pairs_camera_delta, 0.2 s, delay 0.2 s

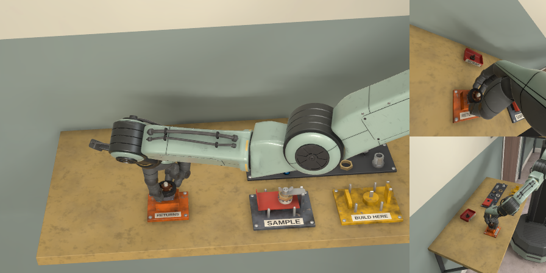R -85 109 1503, 4 77 64, 51 -57 65, 38, tips 19 27 149, 31 84 150, 8 84 150, -14 52 67. Camera 1094, -4 -77 -63

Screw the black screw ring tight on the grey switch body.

position x=+0 y=+1 z=+1 rotation rx=-0.9 ry=-10.3 rz=-8.4 grip=+4 thumb thumb_x=-1 thumb_y=-2 thumb_z=+0 index index_x=+0 index_y=+3 index_z=+0 middle middle_x=+0 middle_y=+3 middle_z=+0 ring ring_x=+0 ring_y=+0 ring_z=+0
